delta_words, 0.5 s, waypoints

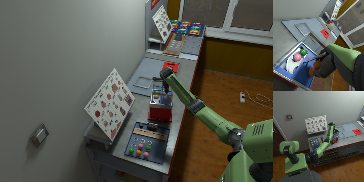R 201 956 1052, 14 97 -18, 15 16 98, 31, tips 15 22 125, 24 69 126, 6 69 126, -11 43 56. Base. Camera 1210, -1 67 74, 100 2 0

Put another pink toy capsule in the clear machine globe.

R up 1 tipaway 0 open 15t500494500i500509500m500509500r501499505 B500500500
